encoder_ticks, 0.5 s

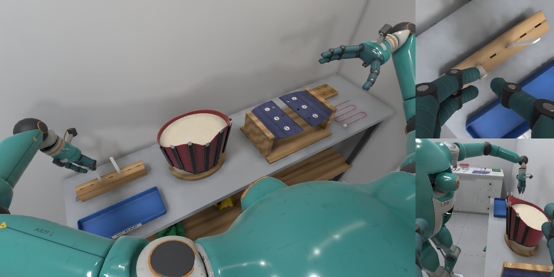R joints 46 61 12 72 143 -115 25, 400 -346 413, -22 96 -16, 97 24 10, 126, tips 0 -75 146, 12 74 147, -12 74 147. L joints 78 83 -78 72 -67 69 -115, 524 469 152, 12 -21 -97, -46 -88 13, 12, tips 0 15 146, 12 -14 147, -12 -14 147. Torso joints 471. Base. Camera -42 191 804, 64 -17 -75, -31 -95 -4
2568,2743,2184,2869,3678,738,2336,126,0,-75,146,12,74,147,-12,74,147,2934,2994,1164,2868,1288,2830,740,12,0,15,146,12,-14,147,-12,-14,147,471,0,0,2048

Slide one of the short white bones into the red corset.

2568,2743,2184,2868,3678,738,2336,126,0,-75,146,12,74,147,-12,74,147,2928,2992,1163,2869,1288,2823,740,0,0,6,146,12,-5,147,-12,-5,147,470,0,0,2048
